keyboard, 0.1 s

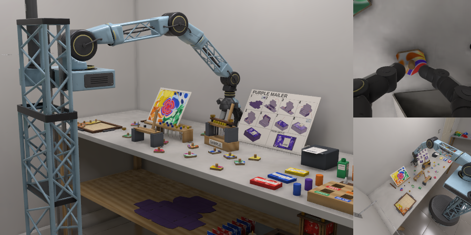R 292 534 2443, 0 100 0, 84 0 55, 19, tips 0 -22 176, 30 125 157, 0 20 178, -30 122 159. Camera 583, 0 19 98, 100 0 0

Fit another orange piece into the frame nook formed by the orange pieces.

> a1 f3
